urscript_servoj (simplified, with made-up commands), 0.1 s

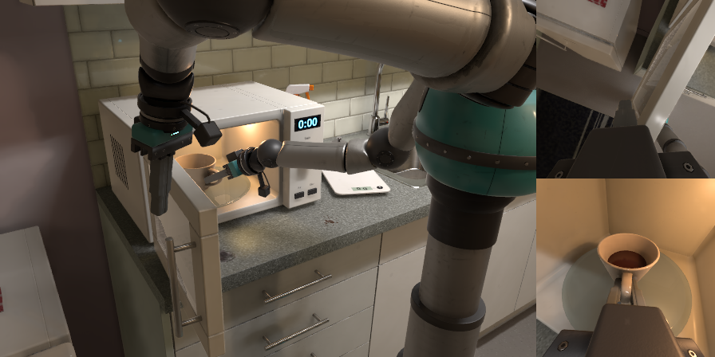R joints 20 12 -4 66 -14 -29 32, 600 -302 96, 84 -23 -50, -28 -96 -2, 14. L joints 113 48 -124 110 -90 61 -132, 434 179 272, 20 -4 -98, -19 -98 0, 0. Torso joints 485. Camera 74 678 573, 32 -86 -40, -94 -35 0
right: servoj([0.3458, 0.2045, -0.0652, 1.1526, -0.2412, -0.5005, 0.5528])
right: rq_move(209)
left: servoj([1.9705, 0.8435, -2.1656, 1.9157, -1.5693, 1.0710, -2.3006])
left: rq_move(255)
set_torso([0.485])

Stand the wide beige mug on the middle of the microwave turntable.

right: servoj([0.3353, 0.2000, -0.0589, 1.1660, -0.2555, -0.4932, 0.5580])
right: rq_move(255)
left: servoj([1.9711, 0.8451, -2.1660, 1.9177, -1.5702, 1.0710, -2.2999])
